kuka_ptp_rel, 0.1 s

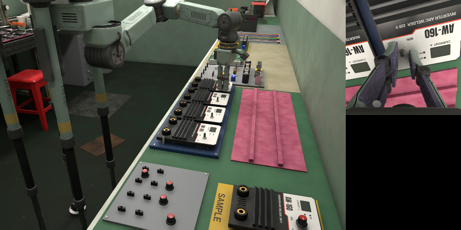R joints -80 109 88 110 71 85 -16, 646 180 854, 0 0 -100, 24 97 0, 17. Torso joints 580. Base. Camera 735 -927 1264, -24 86 -45, 96 26 0

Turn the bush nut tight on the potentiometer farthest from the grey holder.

PTP_REL {A1 -0.22, A2 0.55, A3 0.33, A4 0.15, A5 -0.31, A6 -0.51, A7 -12.23}
